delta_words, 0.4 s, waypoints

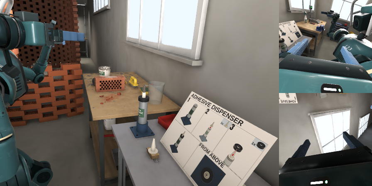R -206 29 514, 46 7 89, -89 4 46, 110. L -457 88 978, 41 11 -90, -91 -2 -42, 110. Base. Camera 543, 2 33 94, 100 -5 0

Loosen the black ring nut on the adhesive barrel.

R right 2 down 1 tipaway 0 L right 2 tipaway 0 B597482419
